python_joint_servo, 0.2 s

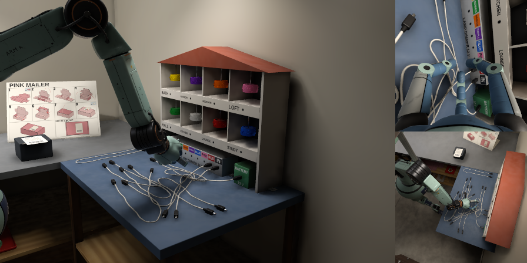R joints 15 48 107 -59 -48 77, 615 -16 69, 72 45 -53, 69 -56 46, 22, tips 0 -19 146, 17 9 146, -16 9 147. Torso joints 288. Base. Camera -17 -975 454, 58 78 -24, 80 -59 1
arm.servo_j([0.266, 0.840, 1.860, -1.024, -0.836, 1.340])
arm.gripper.move(0.022)
arm.move_thumb(0.000, -0.019, 0.146)
arm.move_index(0.017, 0.009, 0.146)
arm.move_middle(-0.016, 0.009, 0.147)
torso.move(0.288)
base.move(0.000, 0.000, 0.000)

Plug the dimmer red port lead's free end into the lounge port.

arm.servo_j([0.289, 0.829, 1.813, -1.345, -0.837, 1.483])
arm.move_middle(-0.016, 0.010, 0.146)
